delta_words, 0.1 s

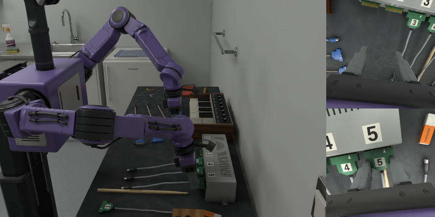R 97 650 912, 25 97 -2, -7 0 -100, 39. L 46 538 1143, 9 100 -1, -8 0 -100, 55. Base. Camera 707, -1 38 93, 100 2 0

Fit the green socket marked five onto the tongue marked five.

R left 1 tipright 1 close 38 L right 2 down 1 tipaway 0 B500500500
